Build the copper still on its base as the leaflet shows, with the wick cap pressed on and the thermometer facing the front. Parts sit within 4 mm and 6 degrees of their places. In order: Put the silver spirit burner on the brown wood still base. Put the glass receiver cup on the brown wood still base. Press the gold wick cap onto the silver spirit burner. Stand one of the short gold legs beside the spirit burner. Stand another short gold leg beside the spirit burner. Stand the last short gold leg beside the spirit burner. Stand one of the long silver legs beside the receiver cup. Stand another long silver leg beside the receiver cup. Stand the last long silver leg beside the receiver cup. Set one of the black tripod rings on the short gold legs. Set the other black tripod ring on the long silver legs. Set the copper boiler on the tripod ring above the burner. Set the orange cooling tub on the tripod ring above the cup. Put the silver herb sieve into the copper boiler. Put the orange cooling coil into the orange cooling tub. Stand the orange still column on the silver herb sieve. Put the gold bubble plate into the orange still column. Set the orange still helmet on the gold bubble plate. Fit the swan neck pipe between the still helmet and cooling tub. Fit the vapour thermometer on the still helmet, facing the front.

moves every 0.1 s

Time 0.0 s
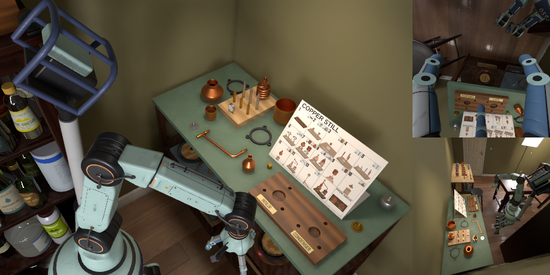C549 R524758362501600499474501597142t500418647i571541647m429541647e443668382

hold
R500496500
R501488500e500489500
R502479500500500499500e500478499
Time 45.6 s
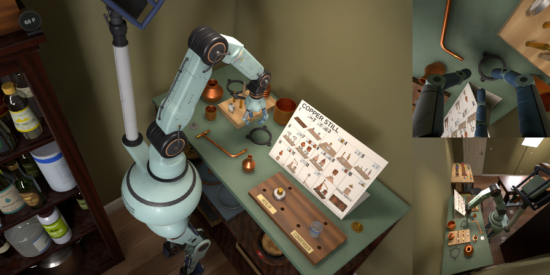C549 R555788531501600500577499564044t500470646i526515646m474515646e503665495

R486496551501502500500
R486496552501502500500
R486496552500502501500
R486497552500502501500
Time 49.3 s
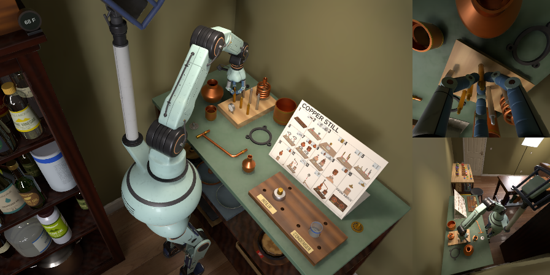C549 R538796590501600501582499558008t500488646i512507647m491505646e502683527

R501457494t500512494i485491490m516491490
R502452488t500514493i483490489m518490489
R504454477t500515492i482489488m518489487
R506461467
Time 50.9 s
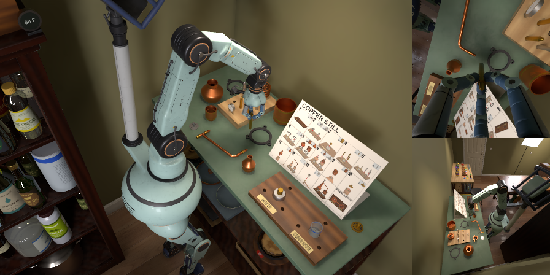C549 R552771521501600501581499558007t500488646i512507646m491505646e490657483

R510507447499499500500
R510507448
R510507448
R510508447m517489488
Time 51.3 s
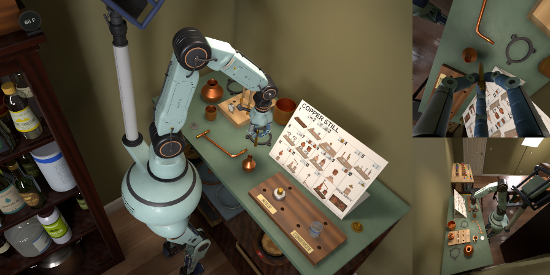C549 R557774495501600501581499559007t500488646i512507646m491505646e491657478

R509510447
R510511448
R510514449
R510517451
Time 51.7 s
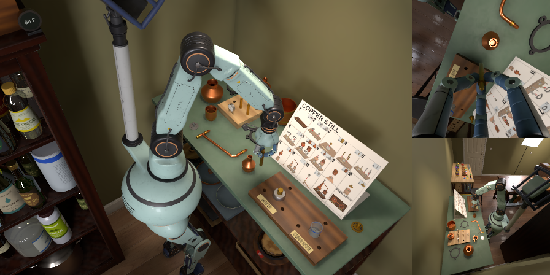C549 R561779472501600501581499559007t500488646i512507646m491505646e496658473

R509521458
R507524466
R505523478
R503520489
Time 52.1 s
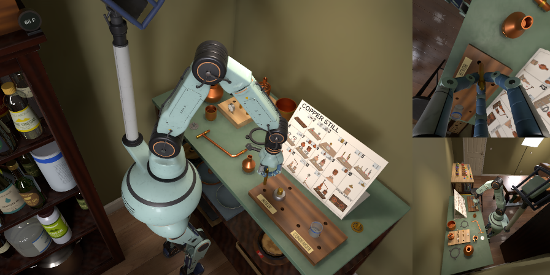C549 R563788458500600500581499559007t500488646i512507646m491505646e506662468

R501512496
R500504499
R500500500
hold
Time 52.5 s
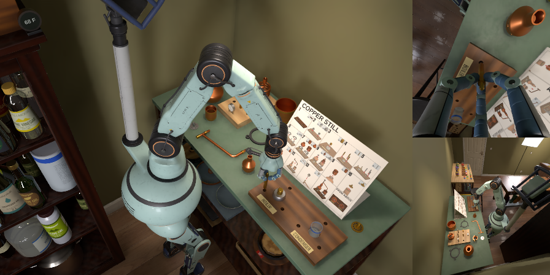C549 R564792456501600500581500559007t500488646i512507646m491505646e508663467

hold
R501501499
R501502498501500500500
R501504498
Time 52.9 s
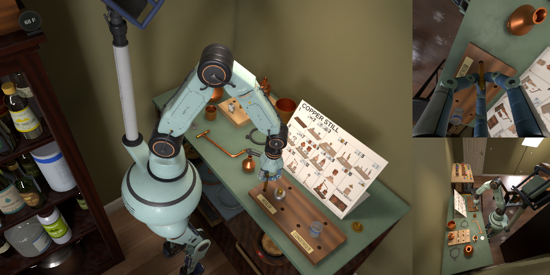C549 R564793456501600501581499559007t500488646i512507646m491505646e509663467

R500505499
R500505500
R500504501
R500505500
